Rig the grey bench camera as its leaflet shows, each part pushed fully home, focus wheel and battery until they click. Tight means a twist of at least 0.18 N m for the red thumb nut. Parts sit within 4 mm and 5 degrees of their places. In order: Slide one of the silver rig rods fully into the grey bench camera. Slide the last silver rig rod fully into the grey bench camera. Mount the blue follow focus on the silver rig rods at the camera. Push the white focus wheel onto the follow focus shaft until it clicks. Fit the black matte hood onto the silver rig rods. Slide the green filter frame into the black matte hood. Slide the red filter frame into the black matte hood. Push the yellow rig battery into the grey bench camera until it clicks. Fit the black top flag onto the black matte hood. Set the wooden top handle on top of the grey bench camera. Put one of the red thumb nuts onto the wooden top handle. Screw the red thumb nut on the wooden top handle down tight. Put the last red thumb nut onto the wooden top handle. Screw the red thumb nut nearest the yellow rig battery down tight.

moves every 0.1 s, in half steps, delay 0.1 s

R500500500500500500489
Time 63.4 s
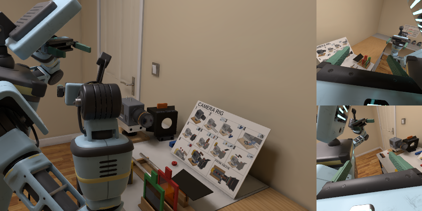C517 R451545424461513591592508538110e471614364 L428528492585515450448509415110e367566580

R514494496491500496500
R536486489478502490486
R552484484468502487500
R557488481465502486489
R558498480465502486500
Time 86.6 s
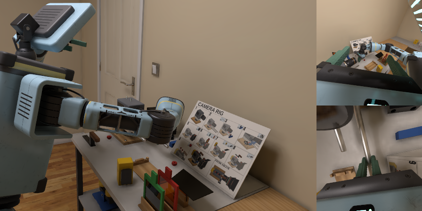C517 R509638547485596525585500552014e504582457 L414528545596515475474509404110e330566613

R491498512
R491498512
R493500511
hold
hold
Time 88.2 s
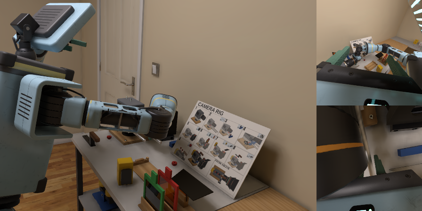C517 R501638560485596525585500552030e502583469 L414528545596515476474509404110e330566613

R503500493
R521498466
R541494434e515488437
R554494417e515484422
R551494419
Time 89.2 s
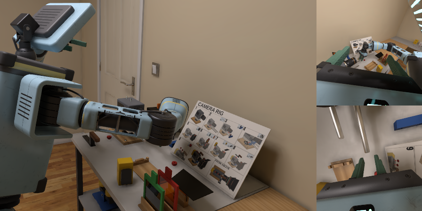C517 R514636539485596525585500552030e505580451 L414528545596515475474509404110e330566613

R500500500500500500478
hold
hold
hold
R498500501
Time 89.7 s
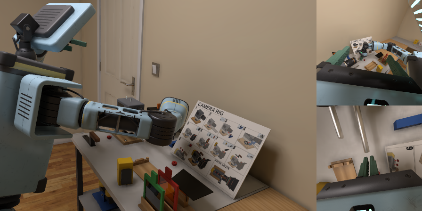C517 R514636539485596525585500552006e505580451 L414528545596515476474509404110e330566613

R491500512
R484500524
R477500535
R474500542
R473500543
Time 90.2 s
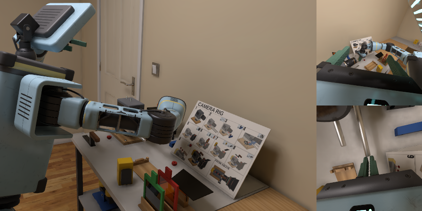C517 R510636545485596525585500552006e505580455 L414528545596515476474509404110e330566613

R475500539
R481500530
R488500519
R495500510
hold
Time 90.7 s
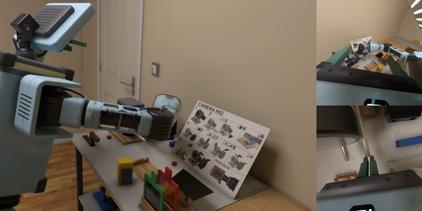C517 R505637553485596524585500552006e504581463 L414528545596515475474509404110e330566613

R496498505
hold
R497492502
R502462499500504500500
R508432495500512500506
R513432499497522499500
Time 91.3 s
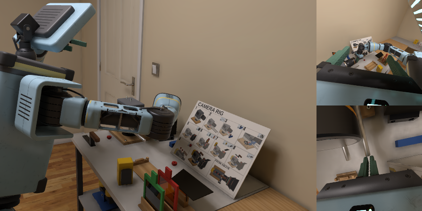C517 R506633553486596524586500551006e504580463 L414528545596515476474509404110e330566613

R515446505496532500507
R515454512494536499500
R517458516496536498505
R517462520496536498500
R520466521496536498506
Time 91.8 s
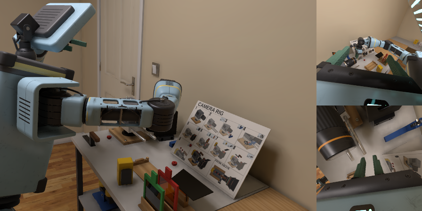C517 R509618555493597524597501525022e504573465 L414528545596515476474509404110e330566613

R522472524498536497500
R524480527499536498505
R525490529499536498500
R527498532501536497505e489486535
R526508531501536497500
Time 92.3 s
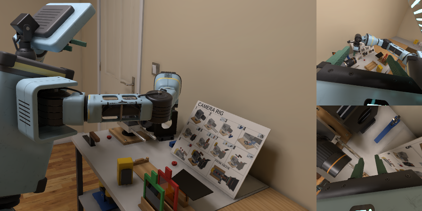C517 R516611561503597523600499490033e502569474 L414528545596515476474509404110e330566613

R524516527501536497505
R523526526502536496500
R521534522502536496504
R517538520502536496500
R516538518504536495500
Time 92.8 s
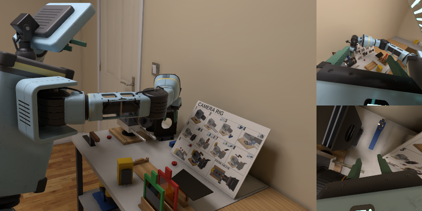C517 R522617569513597521590498457047e499569482 L414528545596515476474509404110e330566613

R514540515505536497500
R513542513507536496503
R512542511507536496500
R514538510507534496500
R514538510508534497500
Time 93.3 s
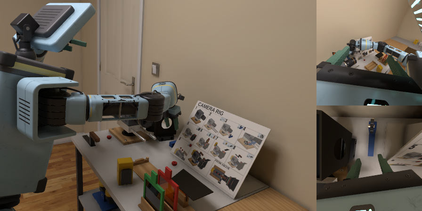C517 R526628573523596519570498428050e496574487 L414528545596515476474509404110e330566613

R511536510508534497500
R509524506505524497500
R505514504503512498500
hold
hold
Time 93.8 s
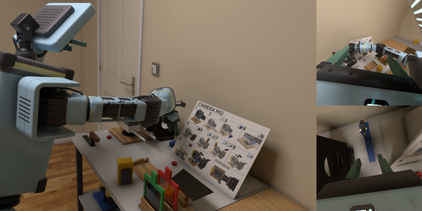C517 R529636575529594518550501413050e494578491 L414528545596515476474509404110e330566613

hold
hold
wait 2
R507518503
R511538507
R515548509497500499500
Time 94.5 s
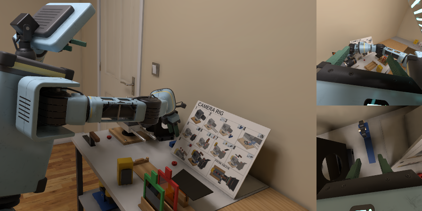C517 R530638575529594518550501413050e493579491 L413528545596515476474509404110e330566613

R515546509
R514546510
R512544509
R510530505
R507516503
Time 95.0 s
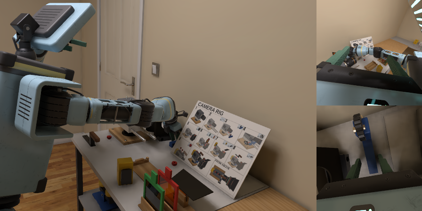C517 R534651578530594517550500413050e487585499 L414528545596515476474509404110e330566613

R501506502
R500502500
hold
R500500500500500500460
R500500500500500500460
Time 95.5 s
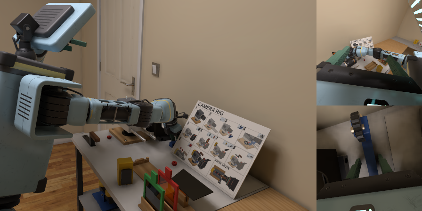C517 R534652578530594517550500413049e485586500 L414528545596515475474509404110e330566613

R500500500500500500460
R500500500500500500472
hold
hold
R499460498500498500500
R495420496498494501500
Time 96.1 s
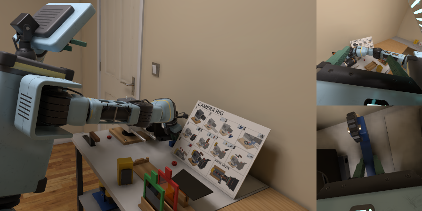C517 R534652578529594517550500413025e485586500 L414528545596515475474509404110e330566613

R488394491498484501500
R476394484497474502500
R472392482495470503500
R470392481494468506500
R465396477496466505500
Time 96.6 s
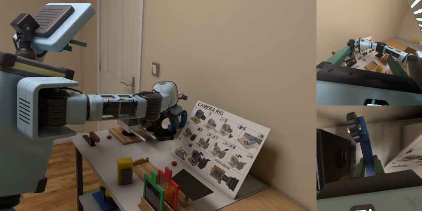C517 R529624575524595519566498425025e494574491 L414528545596515475474509404110e330566613

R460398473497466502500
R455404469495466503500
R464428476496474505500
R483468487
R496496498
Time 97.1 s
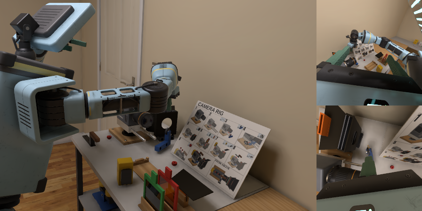C517 R519601568516596522584499446000e499563481 L413528545596515475474509404110e330566613

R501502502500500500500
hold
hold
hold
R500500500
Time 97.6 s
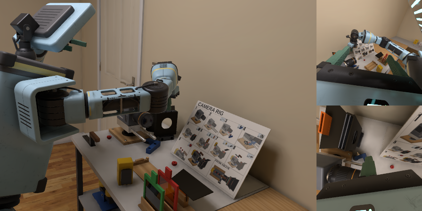C517 R519601568515596522584499446000e499563481 L414528545596515476474509404110e330566613

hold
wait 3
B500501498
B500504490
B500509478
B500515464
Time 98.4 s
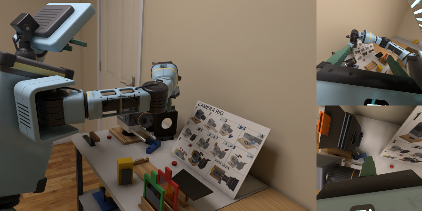C517 R519601567516596522584499445000e499563480 L414528545596515474473509404110e331566614

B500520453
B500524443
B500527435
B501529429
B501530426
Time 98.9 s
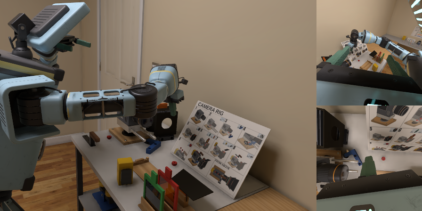C517 R524601544520596518572499430000e488563463 L417528543589515457455509411110e348566626

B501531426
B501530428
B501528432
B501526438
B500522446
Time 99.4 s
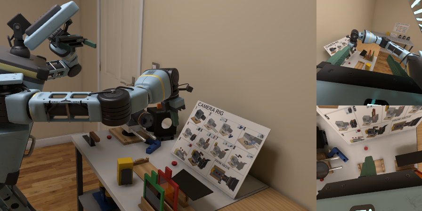C517 R524601511524596512550499413000e467563443 L420528539574515434433509427110e377566638

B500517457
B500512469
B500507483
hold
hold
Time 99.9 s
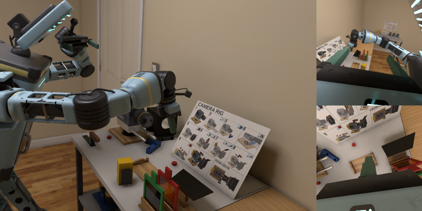C517 R520601494525596509537499407000e454563434 L422528537563515424423509437110e394566641

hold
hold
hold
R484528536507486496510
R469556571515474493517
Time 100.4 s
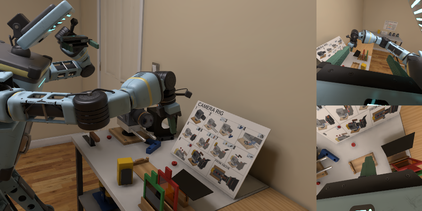C517 R520601494525596509537499407000e454563435 L422528537564515424423509437110e394566641

R460568579518470491500
R458560576519470488508
R456560572519470486500
R456560572518470484509
R456560570518470484500
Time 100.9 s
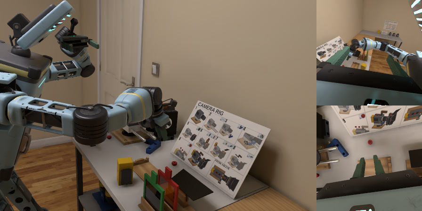C517 R510617514530591530561507421025e453575432 L422528537564515424423509437110e394566641

R456558570520470483505
R456556570519472481500
R456556570519474481500
R457556571518474479500e491546515
R459554570518476479500e491546520
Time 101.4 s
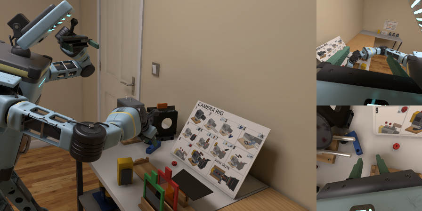C517 R499633533533578553581506441039e451588433 L422528537564515424423509437110e394566641

R472536550514484484500
R484520524506492491503
R496504509
R499502503
hold
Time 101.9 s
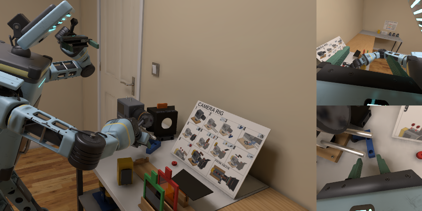C517 R492641544534569564588501452042e449596436 L422528537564515424423509437110e394566641

hold
hold
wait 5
R510512505
R519526512502502499500
R518530517
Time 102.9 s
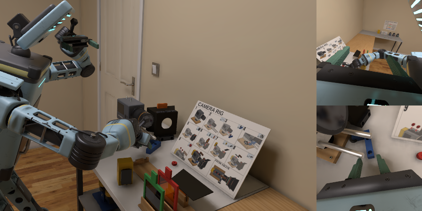C517 R494643545535569564588501452042e449596437 L422528537564515424423509437110e394566641

R515528524
R515526524
R512526523
R509518518
R505510511
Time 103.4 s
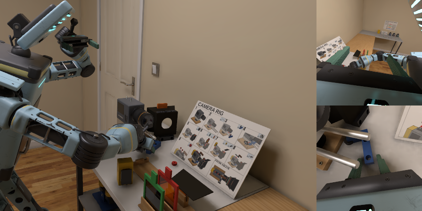C517 R498651551535568564587501452042e449600445 L422528537564515424423509437110e394566641

R502504503
hold
hold
R500500500500500500460
R500500500500500500460
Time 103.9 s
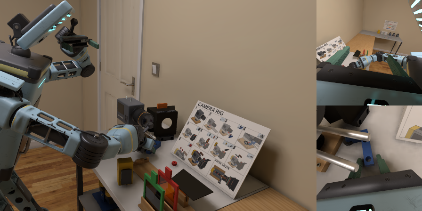C517 R499651552535568564587501452041e449601447 L422528537564515424423509437110e394566641

R500500500500500500466
hold
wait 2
R496492493
R489484483
R477480474
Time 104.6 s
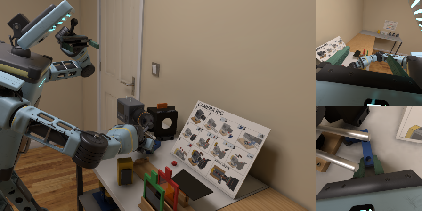C517 R498651551535569564587501451024e449601446 L422528537564515424423509437110e394566641

R462484469e495496454
R451490467
R448494466
R446498466
R446496466
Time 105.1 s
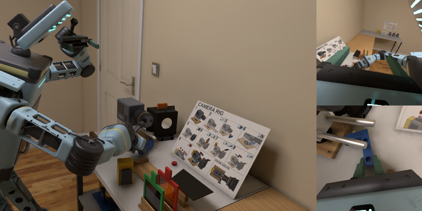C517 R488648543535569564587500451024e447601434 L422528537563515424423509437110e394566641

R446496466
R446498466e482502457
R448496466
R449498468
R463498478
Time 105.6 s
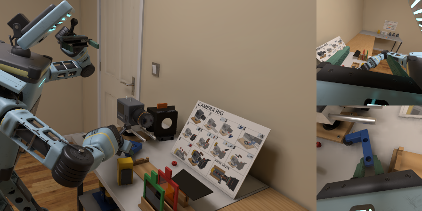C517 R473647533535568564587500451024e442603422 L422528537563515424423509437110e394566641

R481498488
R495498496
R497500499503500501500
hold
R500498500
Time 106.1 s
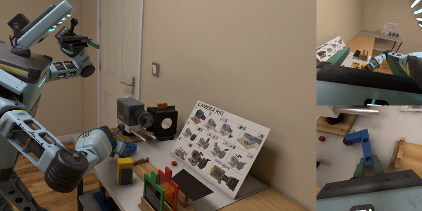C517 R468647530535568564587501451024e439604418 L422528537564515424423509437110e394566641

hold
hold
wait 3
R500468500503498501500 L542512519
R500438500502498503500 L584524537
R501422502504496510500 L602530547
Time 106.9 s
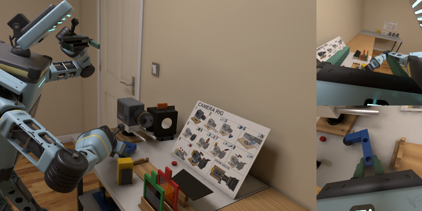C517 R468645530534568565588501452024e440603418 L425529538563515424423509437110e393568641

R498418504504490518500e523440495 L597528546502500499494
R497410502506488525500 L580526542508500497500
R497408502505488527500 L560524536517498497485
R498408501505488527500 L532520529527498495500
R499408503505486527500 L512516523535498495488
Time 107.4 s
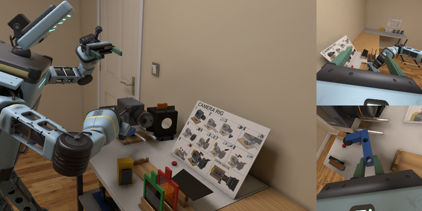C517 R467622530516571569590519460024e445588417 L449536549564519425423514438092e390579642

R499408503504486528500 L504516521536500494500
R499408503504488528500 L502516522538502493489
R500408504504488528500 L502516522539502495500
R500408504502488529500 L502514522538502497489
R502408503502486529500 L502514522537504498500
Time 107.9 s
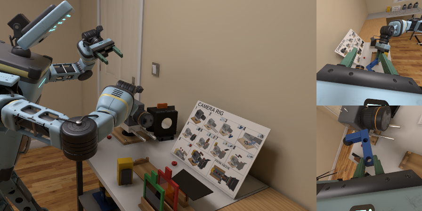C517 R466597531488569571586543472024e449578421 L451541556565539435424539448069e390571644

R504408502501486528500 L502516522538506497493
R507410503499488529500 L502514522538508497500
R510414505499486529500 L500514523538508500500e501468497
R521434511498484532500 L500516523536508501500
R529454513498486532500 L501514521533510500500
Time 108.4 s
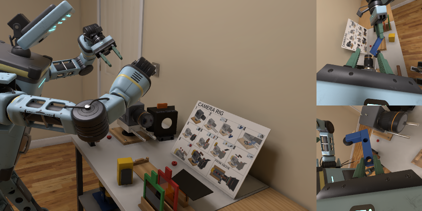C517 R467572532459563567573566483024e454569434 L452545562563559449423556469051e391563643

R524480509499490522500 L502512515524508501500
R512488504499494510500 L501502509513504502500
R503496501500498504500 L498500501504500500500
hold
L500500500500500500500
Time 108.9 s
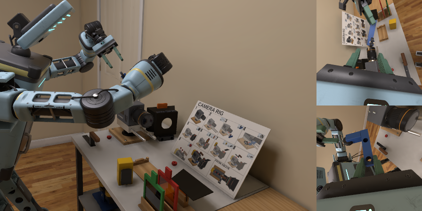C517 R472566533443555561562577488024e456565447 L452547565560568458422560485051e391559642

hold
hold
R500498500
hold
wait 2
L511518488
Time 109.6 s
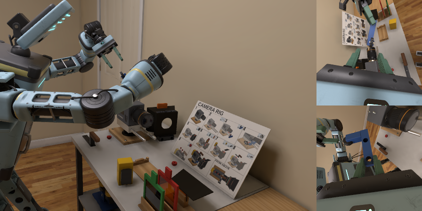C517 R472566533444555561562577488024e456565447 L452547565560568458422560485051e391559642

L524534478499498498500
L529538475
L527536476499500498500
L527534479
L526530481
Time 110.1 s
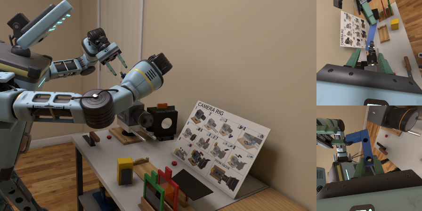C517 R472566533444555561562577488024e456565447 L458556560561567458422561484051e395564639

L526528481
L525528484
L519520488
L509510492
hold
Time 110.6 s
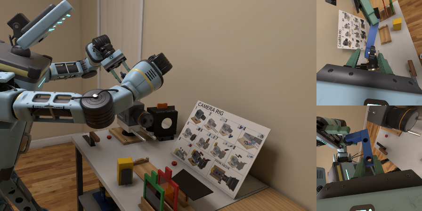C517 R472566533444555561562577488024e456566447 L465562555561567458422561484051e399567636

hold
L501500502500500500460
L501500502500500500460
L500500500500500500460
L500500500500500500466
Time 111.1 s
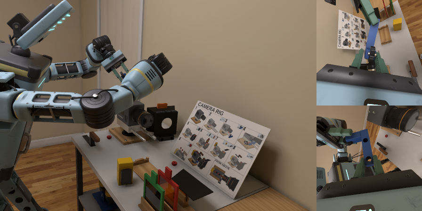C517 R472566533444555561562577488024e456565447 L465563555561567458422561484027e399568636

hold
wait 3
R500500500500500500510
R500500500500500500509
hold
hold
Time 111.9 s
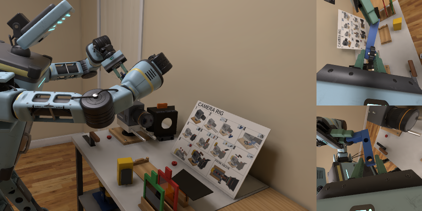C517 R472566533444555561562577488033e456565447 L465563555561567458422561484024e399568636

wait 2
R517484482
R533466463
R540460451
R536468447498502497506 L499500498498498501500
R516486438489506486500 L506514494495488508500
